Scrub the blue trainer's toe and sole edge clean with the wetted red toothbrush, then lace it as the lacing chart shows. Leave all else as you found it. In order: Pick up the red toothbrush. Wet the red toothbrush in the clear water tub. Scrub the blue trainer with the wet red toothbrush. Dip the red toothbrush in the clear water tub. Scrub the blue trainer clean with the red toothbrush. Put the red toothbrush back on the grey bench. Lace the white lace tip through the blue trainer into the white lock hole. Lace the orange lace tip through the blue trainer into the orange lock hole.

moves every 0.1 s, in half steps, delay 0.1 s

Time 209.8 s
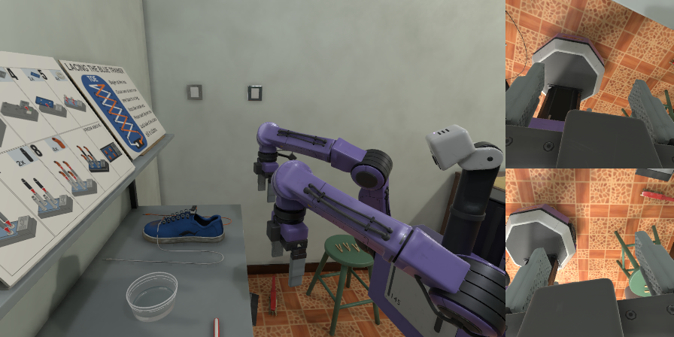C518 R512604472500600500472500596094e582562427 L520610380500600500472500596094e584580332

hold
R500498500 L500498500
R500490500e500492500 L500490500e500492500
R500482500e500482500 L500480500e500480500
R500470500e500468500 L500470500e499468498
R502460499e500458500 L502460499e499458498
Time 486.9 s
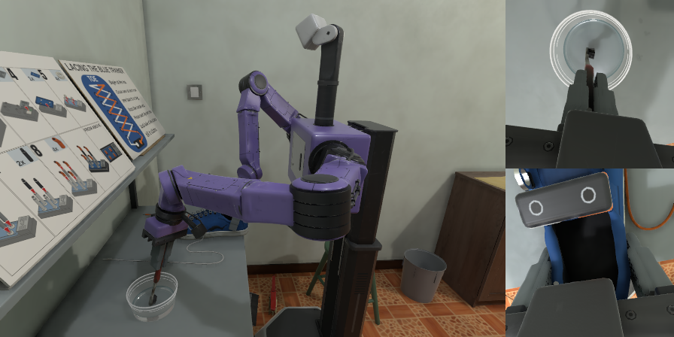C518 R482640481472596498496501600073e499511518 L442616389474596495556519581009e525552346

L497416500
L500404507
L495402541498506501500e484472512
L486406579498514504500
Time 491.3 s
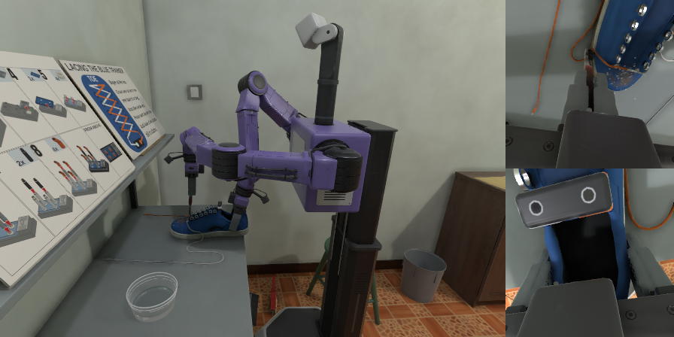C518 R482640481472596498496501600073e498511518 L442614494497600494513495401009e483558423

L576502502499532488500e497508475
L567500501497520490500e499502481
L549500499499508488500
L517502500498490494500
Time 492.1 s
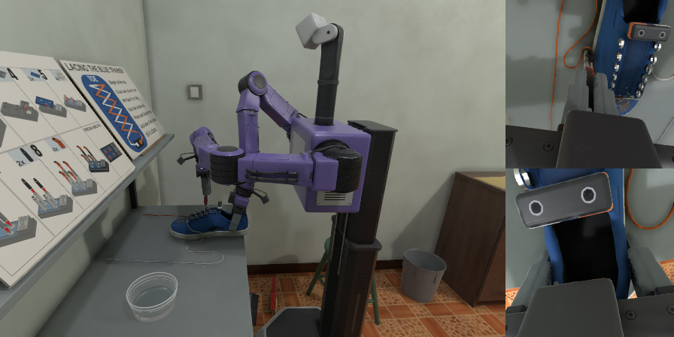C518 R482640481472596498496501600073e498511518 L454614495505600496500496400009e483559419

L439502494495478506500
L454502491497486510500e499502513
L462500488495496513500
L461502486494488519500
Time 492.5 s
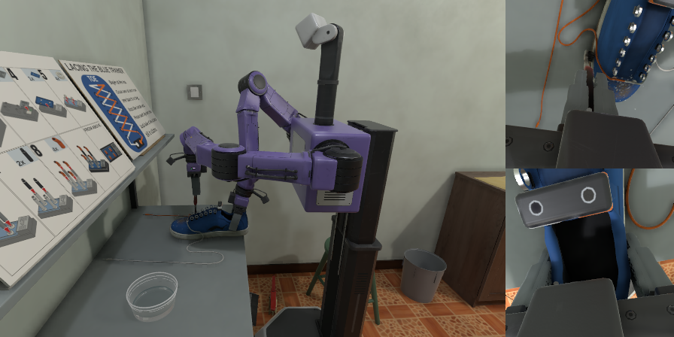C518 R482640481472596498496501600073e498511518 L444614494503600496513495401009e483558423

L455504485492472523500
L457506484491456529500
L462504481492448530500e500484497
L464504477497444527500
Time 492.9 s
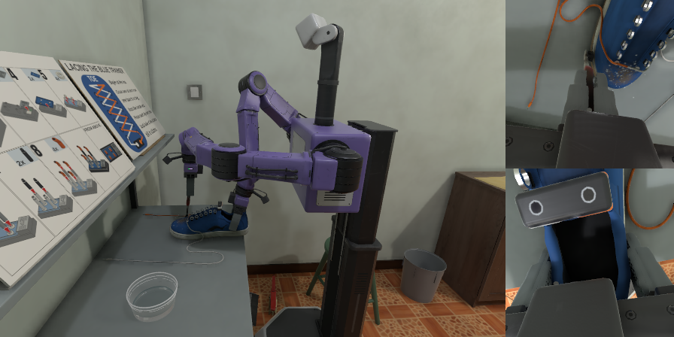C518 R482640481472596498495500600073e498511518 L438614492492600494525496403009e483557423

L464502474502440520500
L463502470508432514500
L465500468514426509500e497490485
L469500468519418509500e499492474
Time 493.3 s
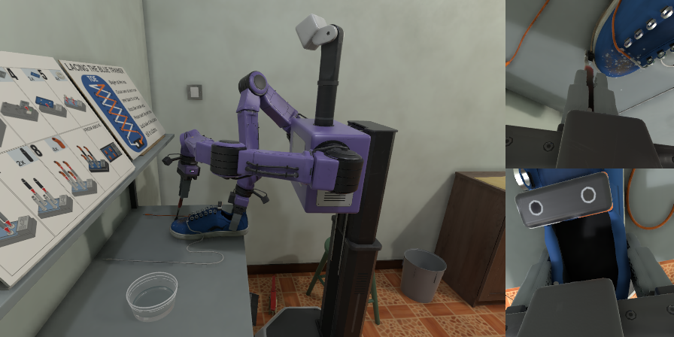C518 R482640481472596498495501600073e498511519 L432614488482598490557502418009e483555421

L474500464520412508500e499490468
L480500462523406508500e499484464
L487498458525404507500e501480453
L495498455531406502500e502484437
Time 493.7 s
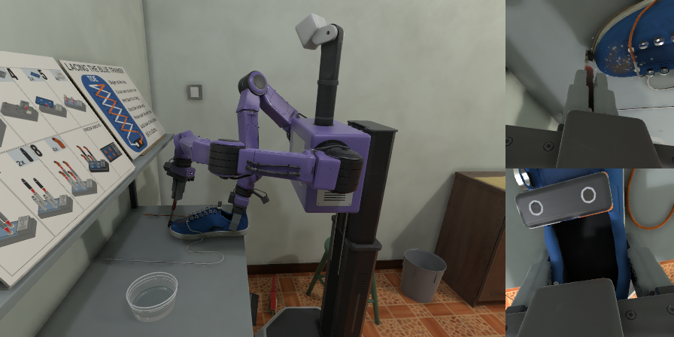C518 R482640481472596498495501600073e498511518 L428614483480598493589515456009e483553415

L499500451536410499500e506488422
L503500449541412495500e508492415
L505502455535420494500e510492429
L502502496507462493500e501494502
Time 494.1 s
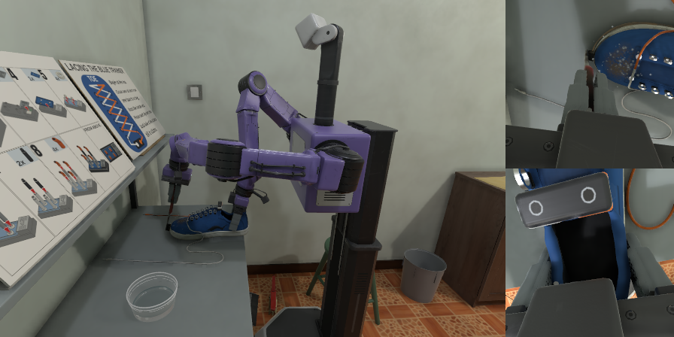C518 R482640481472596498495500600073e498511518 L427613475478597503597522512009e483550403

L496504542475514496500
L499502567459558495500
L505502568462580495500e496514594
L512502555473590493500e498518563
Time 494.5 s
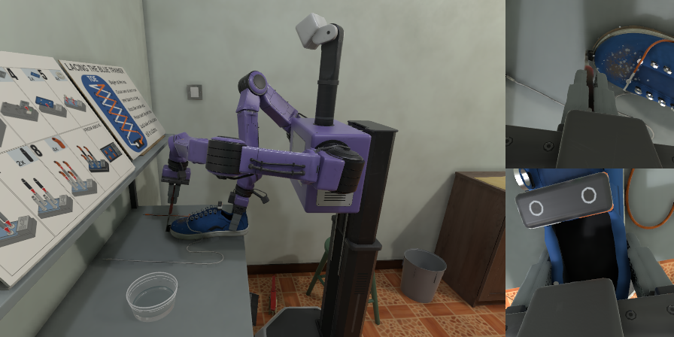C518 R482640482472596499497500600073e498511518 L426614477479598496596521517009e483549409

L517504544478592486500e499524547
L522504541481590484500e501522536
L528504539482586481500e502518533
L532504538486578478500e502518530
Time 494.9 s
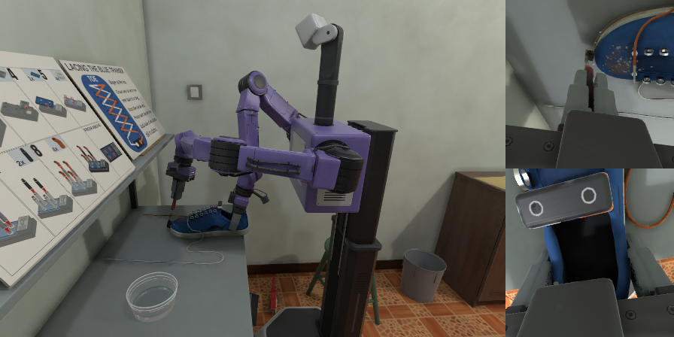C518 R482640482472596499498500600073e498511518 L428614484478597490592517464009e483552418

L537502535487570475500e503518535
L540502528493562473500
L547502525495556469500
L546502516498552470500
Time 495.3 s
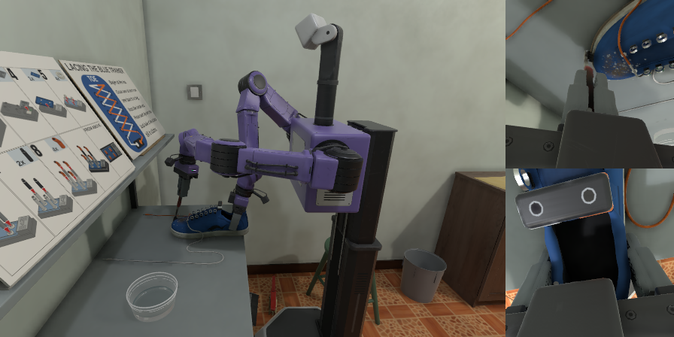C518 R482640482472596499497500600073e498511518 L433614490483598492569506428009e483555422

L550502511499552468500
L547500503497566468500e501522504
L542502500496578471500e501524504
L531502495494564477500e501518509
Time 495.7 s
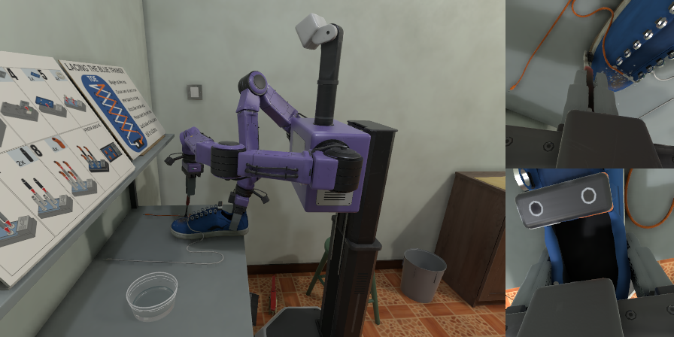C518 R482640482472596499496500600073e498511518 L440613493494600497543500410009e483557421

L515502494495536486500e501510509
hold
hold
hold
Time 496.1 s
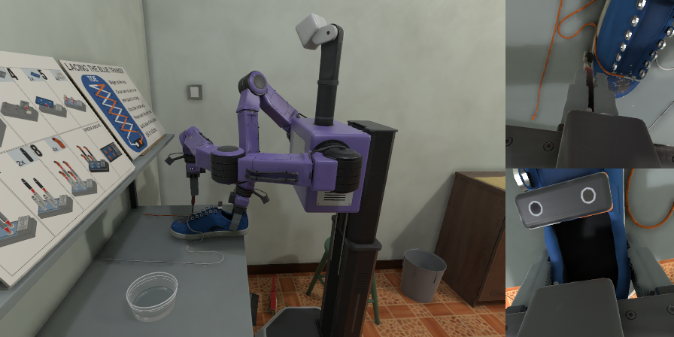C518 R482640482472596498495500600073e498511518 L443613493501600497516497401009e483560421

L496504498494498495500
L488504497494494495500
L474504494494480502500
L463504490491466511500
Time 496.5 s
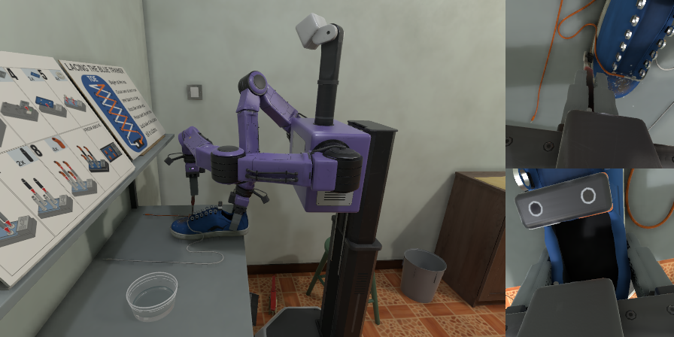C518 R482640482472596498495501600073e498511518 L443613493503600497517497402009e483560422

L454504484491454521500
L453504479490448524500
L457504474495444523500e499488488
L462504471500440520500
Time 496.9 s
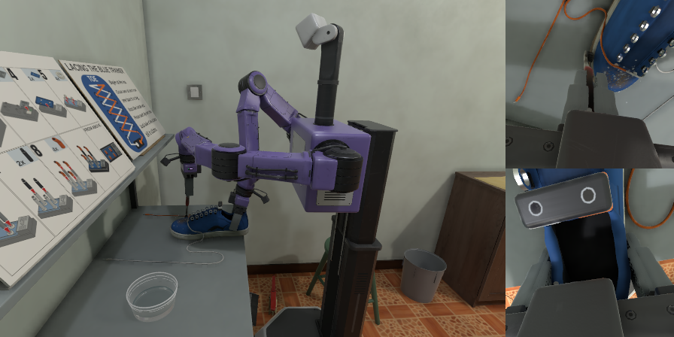C518 R482640482472596498495500600073e498511518 L437614492496600496540498408009e483558423

L464502467504434516500
L467500465509428516500
L472500464512418513500e499486464
L476500463517412510500e500486458
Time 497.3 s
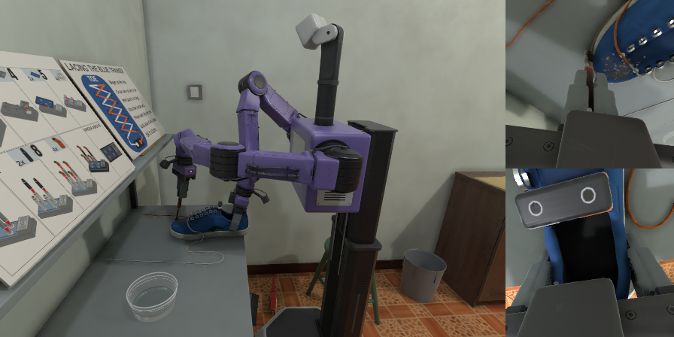C518 R482640482472596498495500600073e498511518 L431614487487599497570507429009e483555418

L479500461520406508500e500486458
L484500457524406503500e503484449
L493500453529410499500e503488439
L501500450533416498500e507492424
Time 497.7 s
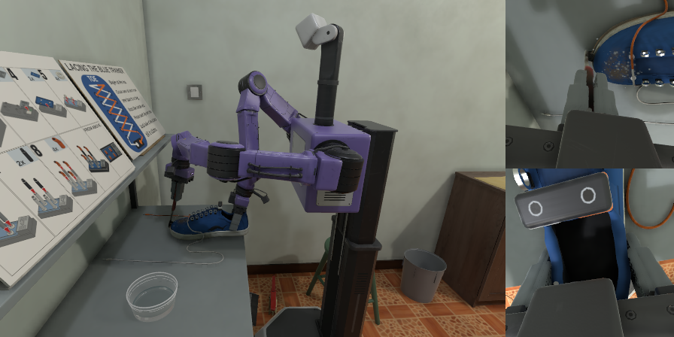C518 R482640482472596498495500600073e498511518 L428614481481598501595519476009e482553410

L506500447536418496500
L507502455533428494500
L502504496507462493500
L498504541475506493500
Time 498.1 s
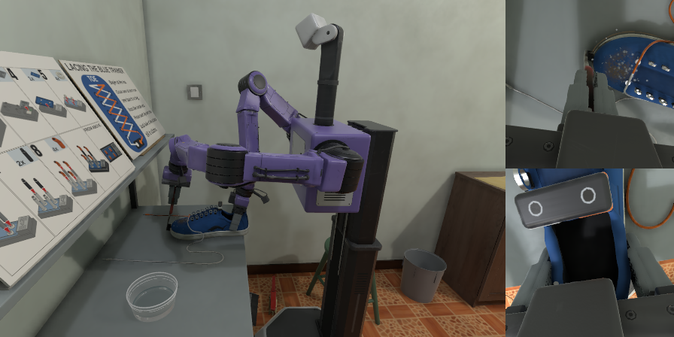C518 R482640482472596498495500600073e498511518 L427613472476596512594520527009e485551395

L498504566461548494500e484504612
L505504568467574494500e489516594
L514504557474588491500e493524566
L519504548478592486500e498524553
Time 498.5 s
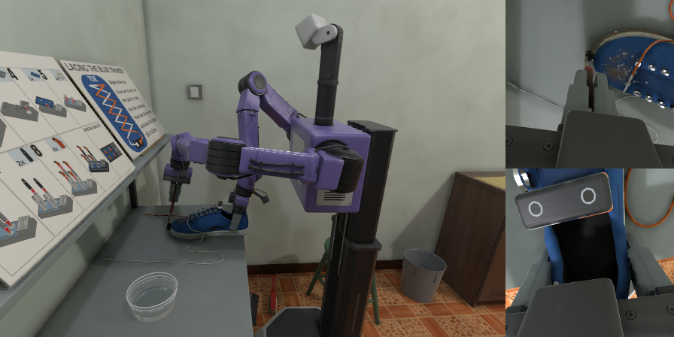C518 R482640482472596499498501600073e498511518 L427614479478598499597522510009e483551409

L523504542480590482500e499522550
L528504542482586478500e503520545
L532504538485576476500e503520542
L537502535490568475500
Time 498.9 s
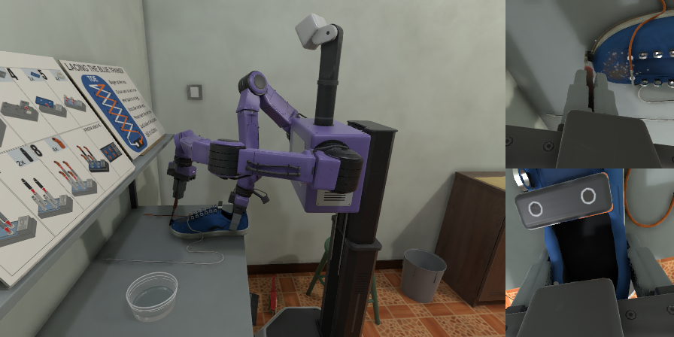C518 R482640482472596499498501600073e498511518 L429614486481598496590515458009e483554417

L543502528493562473500
L545502522496558471500
L547502518499554471500
L551502513499554468500e500522517
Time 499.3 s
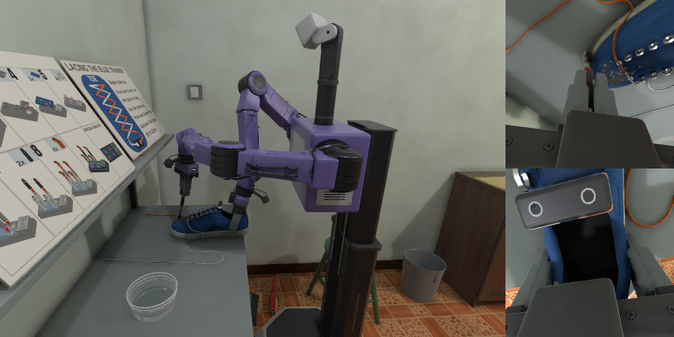C518 R482640482472596499497501600073e498511518 L435614492490599497568505427009e483556421

L553502506497578468500e502526516
L552502500495598469500e503526518
L524502495493576483500
L493502493493532497500
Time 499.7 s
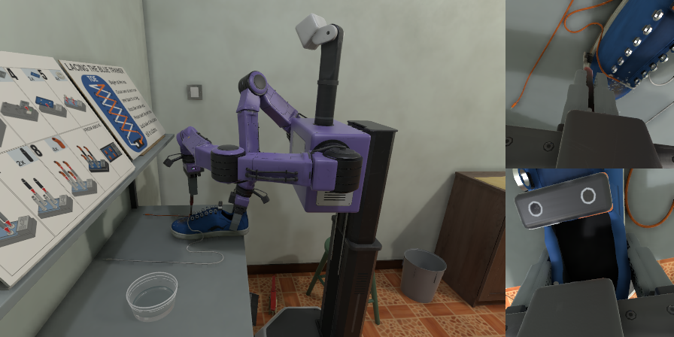C518 R482640482472596498496501600073e498511518 L443613494504600499533498405009e483560422

L469504491490490510500
L453506487488466518500
L450506482489454523500
L453504479490448524500e500488503
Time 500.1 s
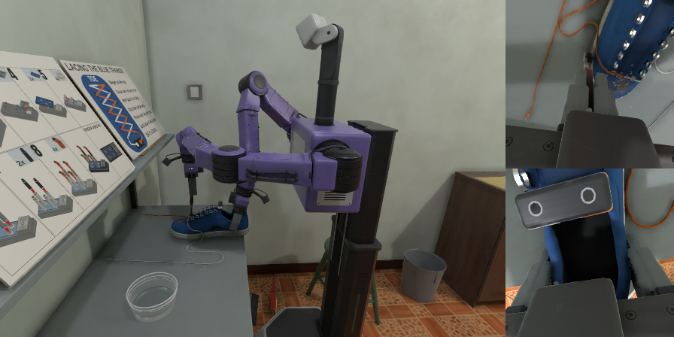C518 R482640482472596498495501600073e498511518 L441614493503600497526497403009e483560423

L457504474496444522500
L462504471501440522500
L465502468504434519500
L468500466509428516500e497486468
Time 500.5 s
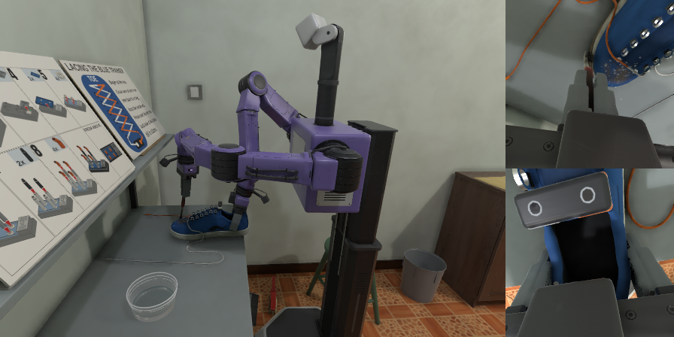C518 R482640482472596498495501600073e498511518 L434614490491600496555501416009e483558421

L472498464514418512500e498490462
L476500463520412510500
L481500460520406508500
L486500456522406504500e503482449
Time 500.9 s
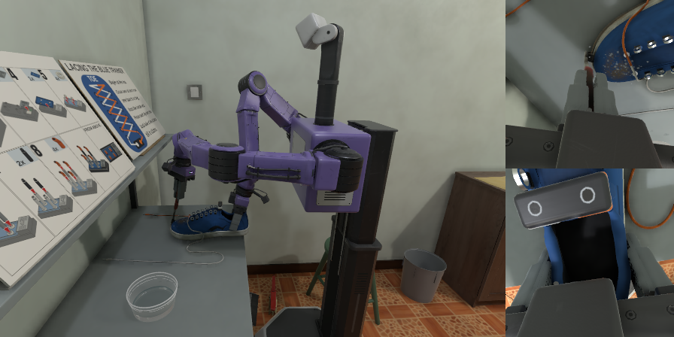C518 R482640482472596498495501600073e498511518 L429614484483599499586514450009e482556414

L493500453527410500500e507486434
L499500451535416497500e508492423
L504502448538418495500e514494413
L507502455534428493500e513500429
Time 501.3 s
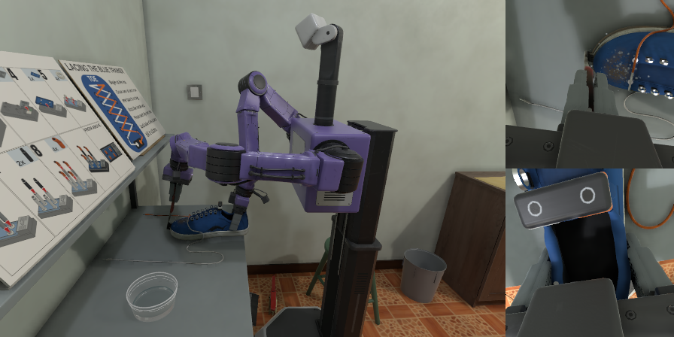C518 R482640482472596498495501600073e498511518 L427613477478597506597522503009e483553402

L502504496505462494500
L498504541475506493500
L498504566461548494500
L505504568467574494500e488510597
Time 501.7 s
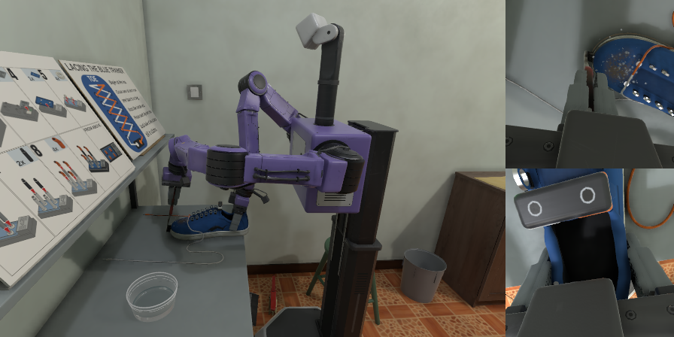C518 R482640481472596498495501600073e498511519 L427613473477597507593520531009e484551399

L514502557474588491500e495520565
L519504548478592486500e498526553
L524504544480590482500e501524546
L528504542483586480500
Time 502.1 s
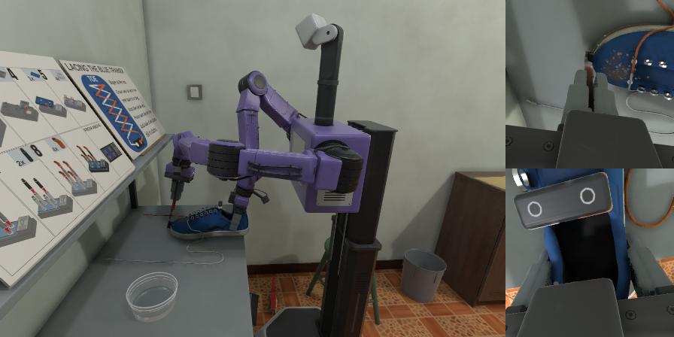C518 R482640482472596499497501600073e498511518 L428614482479598497596520483009e482553413

L532504538486576478500
L536502533488568477500
L541502530491562474500
L545502525495558472500e503518528
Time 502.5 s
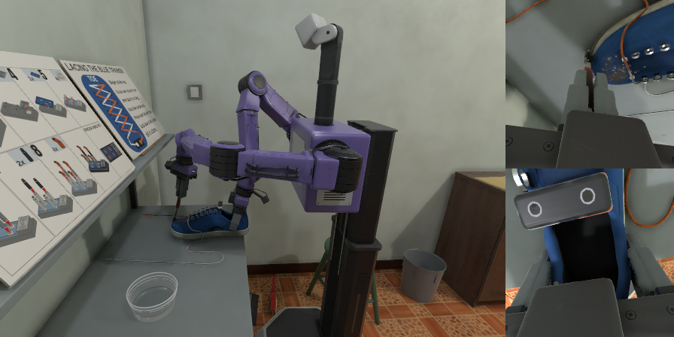C518 R482640482472596499497501600073e498511518 L432614489485599496580510440009e483555419

L548500519499554471500e502522516
L551502513499554468500
L548500505498574470500
L542502500496590471500
